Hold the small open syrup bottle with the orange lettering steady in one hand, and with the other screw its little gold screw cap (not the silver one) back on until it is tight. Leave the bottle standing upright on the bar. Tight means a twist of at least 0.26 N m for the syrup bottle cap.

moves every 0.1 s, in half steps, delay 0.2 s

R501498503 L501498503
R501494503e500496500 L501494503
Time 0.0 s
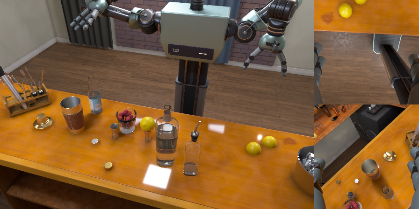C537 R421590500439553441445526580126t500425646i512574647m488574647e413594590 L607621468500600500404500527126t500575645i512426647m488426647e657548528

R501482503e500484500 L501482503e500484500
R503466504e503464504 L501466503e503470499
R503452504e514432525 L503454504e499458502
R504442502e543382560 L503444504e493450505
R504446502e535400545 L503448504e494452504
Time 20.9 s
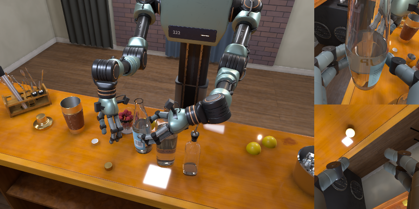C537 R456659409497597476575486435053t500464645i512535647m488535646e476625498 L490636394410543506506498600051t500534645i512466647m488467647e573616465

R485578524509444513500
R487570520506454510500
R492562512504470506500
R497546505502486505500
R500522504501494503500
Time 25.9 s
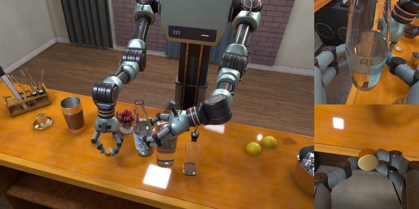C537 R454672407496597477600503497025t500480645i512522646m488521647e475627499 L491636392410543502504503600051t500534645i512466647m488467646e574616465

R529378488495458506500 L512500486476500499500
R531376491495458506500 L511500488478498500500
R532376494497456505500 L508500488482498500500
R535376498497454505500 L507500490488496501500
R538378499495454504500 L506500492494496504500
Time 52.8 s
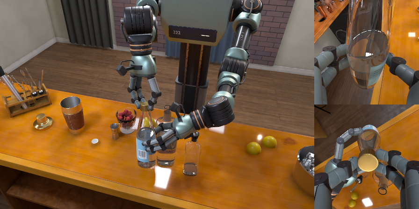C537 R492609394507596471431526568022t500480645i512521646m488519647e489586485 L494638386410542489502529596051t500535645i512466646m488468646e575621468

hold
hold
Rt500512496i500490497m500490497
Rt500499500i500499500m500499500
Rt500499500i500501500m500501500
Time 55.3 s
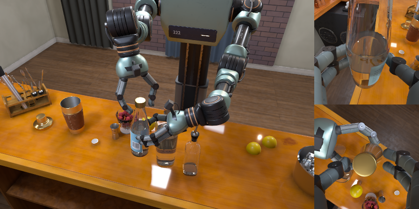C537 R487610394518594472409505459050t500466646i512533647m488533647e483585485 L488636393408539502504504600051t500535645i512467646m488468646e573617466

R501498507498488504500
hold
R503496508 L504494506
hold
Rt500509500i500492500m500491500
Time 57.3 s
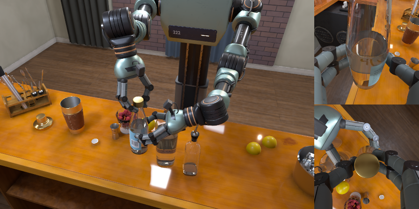C537 R486610394520594472418501443020t500481646i512516646m488520647e482584485 L488635393408539504505500600051t500535645i512466646m488468646e572616466

Lt500499500i500501500m500501500
Lt500501500i500499500m500499500
Lt500502500i500498500m500497500
Lt500503500i500497500m500496500
Lt500508500i500492500m500491500
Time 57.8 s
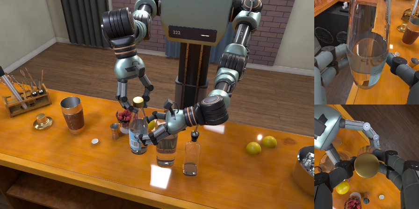C537 R486610394520594473418501443020t500481646i512516646m488520647e482584485 L488635393408539504505501600055t500537646i512464646m488466646e572616466

Lt500514500i500486500m500485500
Lt500511500i500489500m500488500
Li500493500
hold
hold
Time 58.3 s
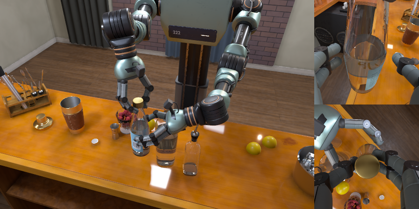C537 R486611394520594472418501443020t500481646i512517646m488520647e482584485 L488635393408539504505500600081t500550646i512452647m488452647e572616466

hold
L512492506
L535482507
L555470506
L567460505
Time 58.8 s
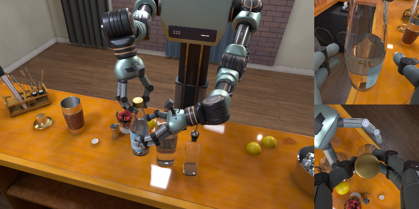C537 R486610394520594472418501443020t500481646i512517646m488520647e482584485 L490634393408539504505501600084t500551646i512450647m488450647e573616466

R492500512 L571454502
R472510515500504500500 L563454503
R446524522500508500500 L550460503
R420534529500512500500 L538466504
R405544537501516498500 L523474503
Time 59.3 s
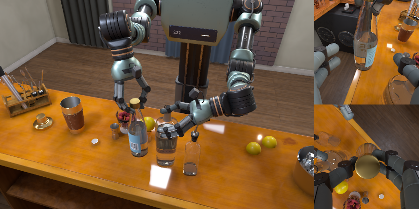C537 R480614395519594472416501446020t500481646i512517646m488520647e479590485 L508623393408539504505501600084t500551646i512450647m488450647e583622465

R399548545500520500500
R399548552502522501500
R403548558502522501500
R407548563502520501500
R411548569503522504500
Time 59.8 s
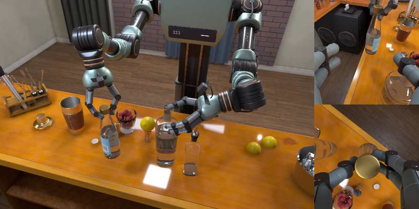C537 R456626405515594470408502460020t500481646i512517646m488520647e469606491 L511620393408539504505500600084t500551646i512450647m488450647e585622464

R413544577501520503500
R419542584500518500500
R429534594498512499500 L502496505
R445526609494506499500
R471514618491492500500t500516493i500488495m500486495
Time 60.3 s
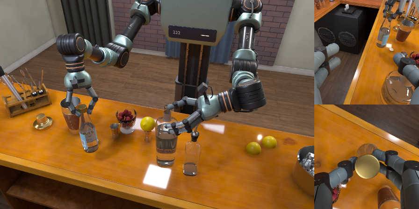C537 R432640425508595469403501478020t500481646i512517646m488520647e454624505 L511620393408539504505500600084t500551646i512450647m488450647e585622464

R499506625493476501500t500518493i500487495m500484495
R521502625498460504500t500520491i500485494m500482494
R534504618503448504500t500522490i500484493
R531504606504440505500t500521491
R522506594506434505500i500485494
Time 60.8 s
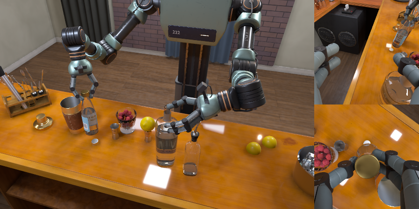C537 R429645457513593466409498459019t500481646i512516646m488519647e435636538 L511620393408539504505501600084t500551646i512450647m488450647e585622464

R508506585507432504500
R498504580505430503500
R486502576504432502500
R476500573504432502500
R470500572502432501500t500514495i500490496m500487496
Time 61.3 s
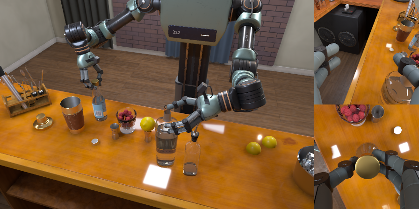C537 R432648481525595483450498413019t500481645i512516646m488519647e421626562 L511620393408539504505500600084t500551646i512450647m488450647e585621464

R467498564500438500500t500516494i500489495m500486495
R468502553500448500500t500514495i500490496m500488496
R474510543500456500500
R482520531498470499500t500514495
R494528517498486499500i500491496
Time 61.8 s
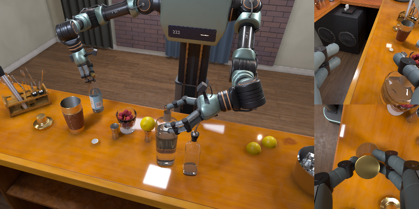C537 R423650498529596500504499400020t500481646i512516646m488519647e412607576 L511620393408539504505501600084t500551646i512450647m488450647e585621464

R500526509500496500500
R502516505
R502506505
Rt500516494i500489496m500486495
Rt500518492i500487495m500484494
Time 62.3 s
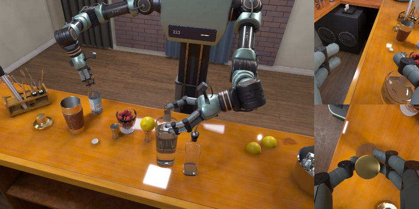C537 R421656500529596502515498401020t500481646i512517646m488520647e412606578 L511620393408539504505501600084t500551646i512450647m488450647e585621464

Rt500521491i500485494m500482493
Ri500484494m500481493
Rt500522491m500480493 L501498503
Rt500522490i500483493
L500500500
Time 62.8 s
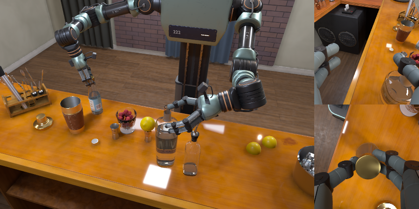C537 R421657500529596502515498401019t500482645i512516646m488520647e412606578 L511620393408539504505501600084t500551646i512450647m488450647e585621464

hold
L500500500
hold
hold
Rt500521491i500484494
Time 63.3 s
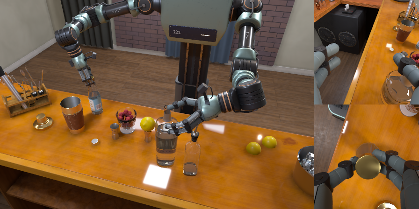C537 R421657500529596502515498401019t500482645i512516646m488520647e412606578 L511621393408539504505501600084t500551646i512450647m488450647e585621464

Rt500510496i500492497m500490497
Rt500499500i500500501m500500501
Rt500498500i500502500m500502500
Rt500498500i500503500m500503500
Rt500497500i500504500m500504500
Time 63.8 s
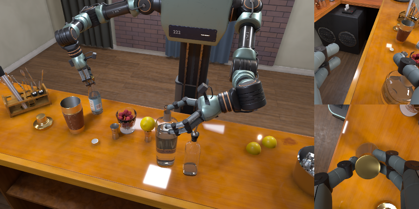C537 R421657500529596502515498401023t500480645i512518646m488521647e412606578 L511621393408539504505501600084t500551646i512450647m488450647e585621464

Rt500491500i500509500m500508500
Rt500486500i500516500m500513499
Rt500489500i500516500m500509500
Rm500505500
Ri500502500m500501500
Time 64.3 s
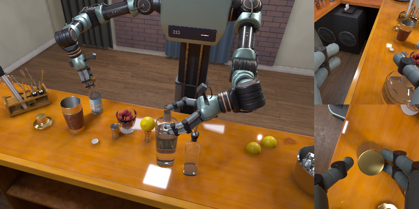C537 R421658500529596503514498401045t500469646i512531646m488531647e412606579 L510621392408539504505501600084t500551646i512450647m488450647e585621464

R501484503i500498500
R493464501i500497500
R483440498498500504500
R474422494495500506500
R469414491493500510500
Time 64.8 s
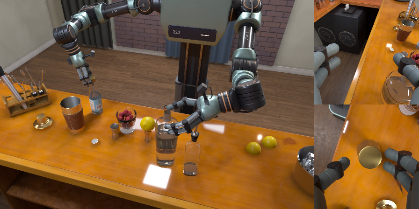C537 R419653500529596502514498401052t500465645i512535646m488534647e412605578 L511621392408539504505501600084t500551646i512450647m488450647e585621464

R471418490490500515500
R485434495490494520500
R499448502494488524500
R508468506499490520500
R508486506
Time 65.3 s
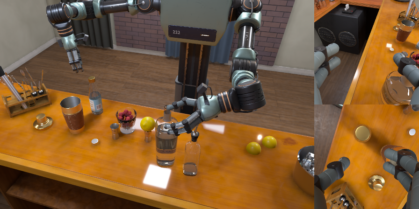C537 R412633497516599496518493402052t500465645i512535646m488534647e410596576 L511621392408539504505501600084t500551646i512450647m488450647e585621464

R504496506
hold
hold
hold
hold
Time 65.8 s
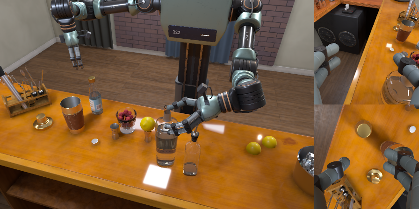C537 R412630497510599497521495402052t500465645i512535646m488534647e410596575 L511621392408539504505501600084t500551646i512450647m488450647e585621464

hold
hold
hold
hold
hold
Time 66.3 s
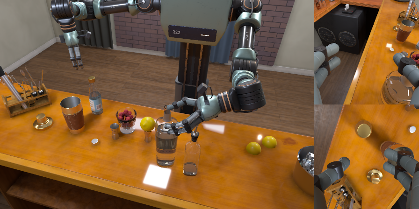C537 R412630497510599497521495402052t500465645i512535646m488534647e410596575 L511621392408539504505501600084t500551646i512450647m488450647e585621464

hold
hold
hold
hold
hold
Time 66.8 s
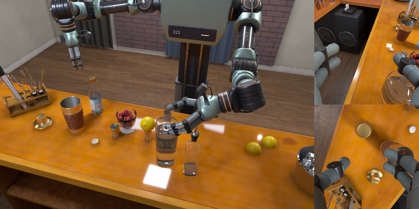C537 R412630497510599497521495402052t500465645i512535646m488534647e410596575 L511621392408539504505501600084t500551646i512450647m488450647e585621464

done
